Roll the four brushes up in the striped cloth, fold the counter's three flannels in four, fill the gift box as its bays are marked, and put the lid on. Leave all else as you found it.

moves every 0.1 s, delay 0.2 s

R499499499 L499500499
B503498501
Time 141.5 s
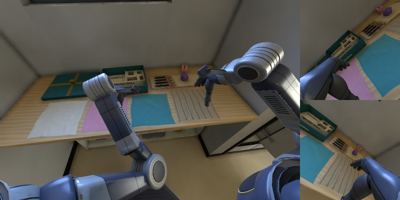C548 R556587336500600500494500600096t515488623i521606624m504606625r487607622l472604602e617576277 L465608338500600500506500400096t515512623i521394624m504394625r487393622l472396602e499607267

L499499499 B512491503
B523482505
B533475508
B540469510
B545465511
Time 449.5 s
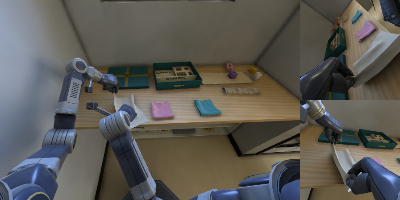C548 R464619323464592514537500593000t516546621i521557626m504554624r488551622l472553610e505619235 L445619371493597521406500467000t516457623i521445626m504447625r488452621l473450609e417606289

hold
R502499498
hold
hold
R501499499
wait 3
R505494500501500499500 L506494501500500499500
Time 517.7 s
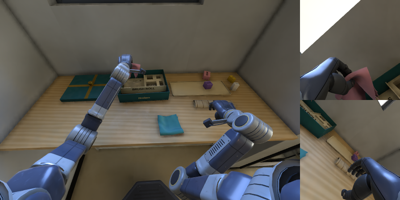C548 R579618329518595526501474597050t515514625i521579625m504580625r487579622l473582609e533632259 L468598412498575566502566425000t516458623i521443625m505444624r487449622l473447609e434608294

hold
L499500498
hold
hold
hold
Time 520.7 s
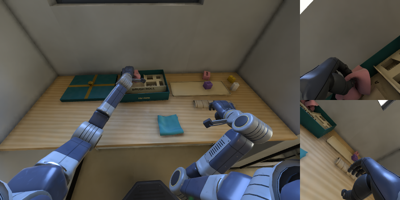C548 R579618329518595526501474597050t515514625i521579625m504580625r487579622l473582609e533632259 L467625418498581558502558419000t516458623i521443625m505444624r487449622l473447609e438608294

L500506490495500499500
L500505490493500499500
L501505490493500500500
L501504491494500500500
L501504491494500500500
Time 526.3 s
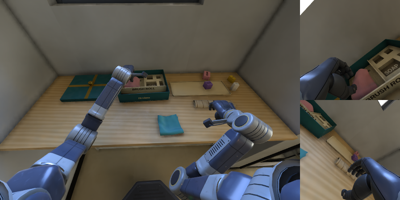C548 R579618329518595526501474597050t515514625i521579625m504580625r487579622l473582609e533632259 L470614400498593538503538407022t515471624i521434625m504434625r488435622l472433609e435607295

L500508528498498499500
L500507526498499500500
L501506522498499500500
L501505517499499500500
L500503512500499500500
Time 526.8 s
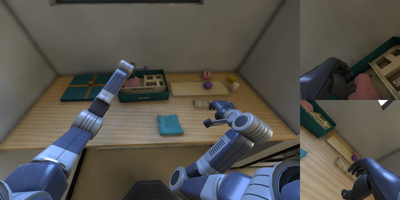C548 R579618329518595526501474597050t515514625i521579625m504580625r487579622l473582609e533632259 L471619416498595532506532405020t515471624i521436625m504436625r488435622l472433609e443594304

L500501506500499500500
hold
hold
hold
hold
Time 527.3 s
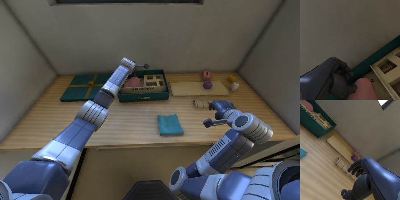C548 R579618329518595526501474597050t515514625i521579625m504580625r487579622l473582609e533632259 L471621421497595531508531405020t515471624i521436625m504436625r488435622l472433609e446589306

hold
L499501499t500496500i500505500m500505500r500505500l500505500
L499503499501500500500
L500504499i500505500m500505500r500505500l500505500
L499505500502500500500t500497500i500505500m500505500r500505500l501505500
L499507500502500500500t500497500
L498508500502500500500t500497500
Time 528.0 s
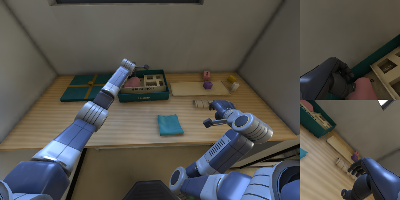C548 R579618329518595526501474597050t515514625i521579625m504580625r487579622l473582609e533632259 L471622421498595532508532406011t515467624i521441625m504441625r488440622l472439609e446590306

L499508500502500500500t500497500
L499507500502500500500i500502499m500501499
L499507500503500501500t500494498i500504498m500502499
L499507499t499500500i500501500m500501500
L500507499501500500500t500496499i500501500m500501500
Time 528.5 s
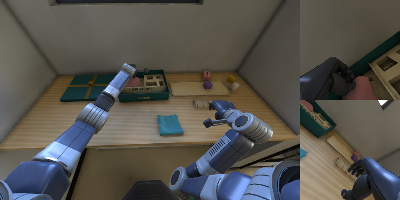C548 R579618329518595526501474597050t515514625i521579625m504580625r487579622l473582609e533632259 L470627422497593536508536407003t516463624i521445625m504445625r488444622l473442609e446593305

L501505499t501494498i500503499m500501499
L502505499t501492497
L502505499t500503502i500497501m500498501
L502504499
L501505498
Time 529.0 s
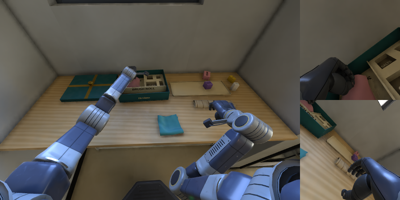C548 R579618329518595526501474597050t515514625i521579625m504580625r487579622l473582609e533632259 L471631422497593537508537408000t516458622i521447624m504446624r488444622l473442609e447593305

L502505498
L502505499
L502503499
L501503498
L500503498
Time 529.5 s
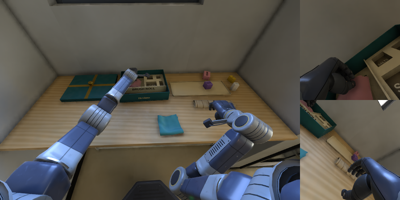C548 R579618329518595526501474597050t515514625i521579625m504580625r487579622l473582609e533632259 L472634423497593537508537408003t515462625i521444625m504444625r488444622l473442609e449593305

L500502499
L500501499
L500499498t500500499
L500495498
L499491497
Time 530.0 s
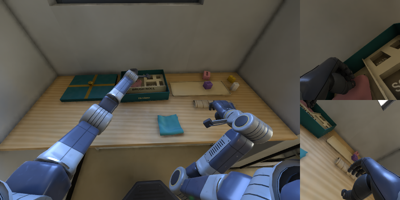C548 R579618329518595526501474597050t515514625i521579625m504580625r487579622l473582609e533632259 L472635423497593537508537408003t515462625i521444625m504444625r488444622l473442609e449593305

L499486496
L500483495
L501481491500501500500t500500501
L502481487499501500500
L502482485498501500500e489504497
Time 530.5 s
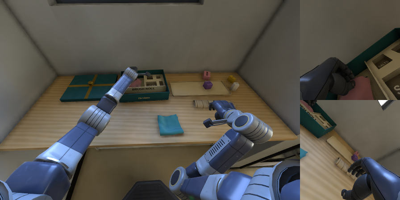C548 R579618329518595526501474597050t515514625i521579625m504580625r487579622l473582609e533632259 L473629421497593537507537408003t515462624i521444625m504444625r488444622l473442609e446595304

L502482484498502500500
L502484485
L502486487499501500500
L502489490499501500500
L501492492
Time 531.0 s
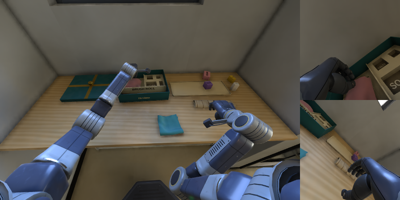C548 R579618329518595526501474597050t515514625i521579625m504580625r487579622l473582609e533632259 L474620414498594535505535407003t515462625i521444625m504444625r488444622l473442609e441598302

L500495495
hold
hold
hold
B497493500
B492480500
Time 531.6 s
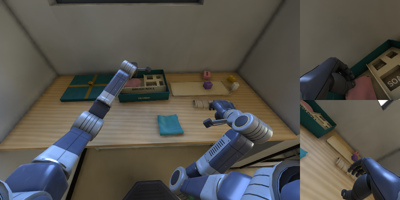C548 R579618329518595526501474597050t515514625i521579625m504580625r487579622l473582609e533632259 L474617411498594534504534406003t515462625i521444625m504444625r488444622l473442609e440599301

B487467499
B482456499
B479449499
B479447499
B480449499
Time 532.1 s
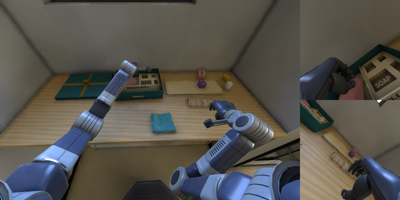C548 R580618329518595526501474597050t515514625i521579625m504580625r487579622l473582609e537632258 L475617411498594534504534406003t515462625i521444625m504444625r488444622l473442609e444599300

B482455499
B485464500
B490476500
B496489500
hold
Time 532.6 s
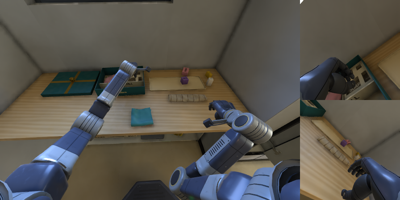C548 R578618329517595526501474597050t515514625i521579625m504580625r487579622l473582609e531632259 L474617411498594534504535406003t515462625i521444625m504444625r488444622l473442609e439599302

hold
hold
hold
hold
hold
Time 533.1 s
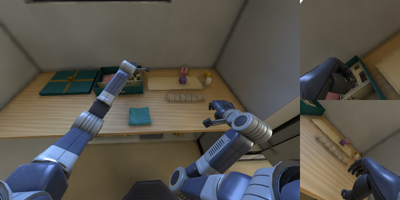C548 R579618329518595525501474597050t515514625i521579625m504580625r487579622l473582609e534632259 L474617411498594534505534406003t515462625i521444625m504444625r488444622l473442609e441599301

hold
hold
hold
hold
R500499499
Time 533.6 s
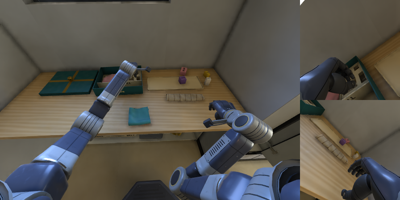C548 R579618329518595526501474597050t515514625i521579625m504580625r487579622l473582609e533632259 L474617411498594534504534406003t515462625i521444625m504444625r488444622l473442609e440599301

R498499502501500501500
R494498506501499502500e500499504
R491497510502498503500e501499506
R489496514502497505500e501498508
R486495518503497506500e502497510
R484493521503497506500e502497511
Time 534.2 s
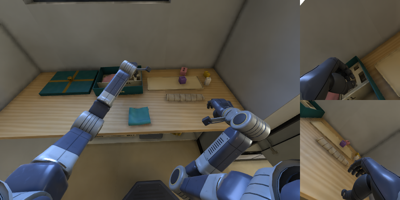C548 R576617333514595528500472596050t515514625i521579625m504580625r487579622l473582609e533631262 L474617411498594534504534406003t515462625i521444625m504444625r488444622l473442609e440599301

R482490523503496507500e503497514
R480488525504495507500e505496515
R478487527504495507500e506496516
R477485528503495507500e508495518
R476483528503494507500e511494518
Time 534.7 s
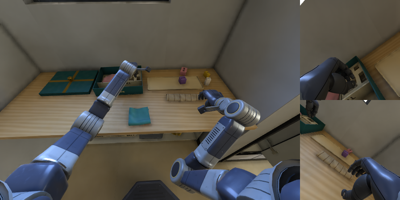C548 R565612346499594533496467594050t515514625i521579625m504580625r487579622l473582609e535630269 L474617411498594534504534406003t515462625i521444625m504444625r488444622l473442609e440599301

R476483527502494507500e514494518
R476484526501495505500e516494519
R478485525500495504500e517493519
R480487523500495503500e520492518
R483490521498497502500e523492517
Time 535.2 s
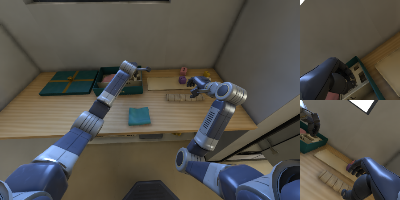C548 R551604362485593535490464593050t515514625i521579625m504580625r487579622l473582609e543626280 L474617411498594534504534406003t515462625i521444625m504444625r488444622l473442609e440599301

R486494519497498500500e524491516
R489498518496498499500e525490514
R493503516494499498500e527489512
R498507513494501497500e528489510
R502511511493502497500e527490508
